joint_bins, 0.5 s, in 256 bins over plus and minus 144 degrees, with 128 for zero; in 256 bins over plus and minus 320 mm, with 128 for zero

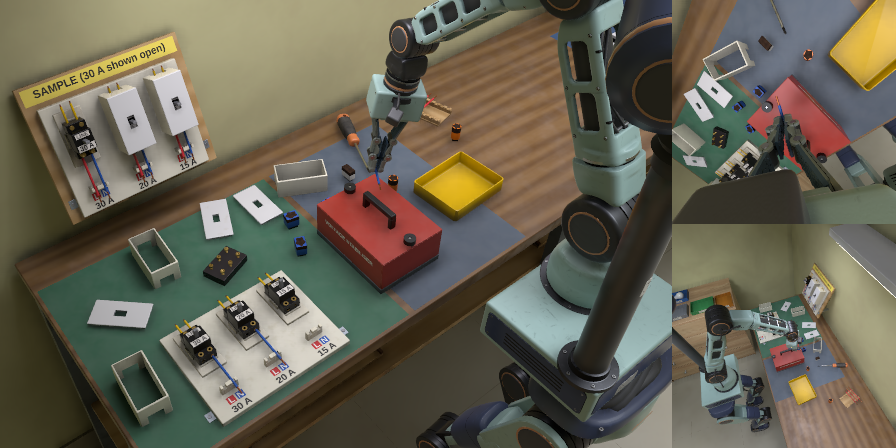R joints -1 19 2 114 12 41 25, 486 65 978, 10 16 -98, -51 -84 -18, 3. Torso joints 365. Base. Camera -326 814 1920, 55 -44 -71, -62 -79 1

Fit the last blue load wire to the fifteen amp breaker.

113 126 132 130 120 129 140 0 128 128 128 128
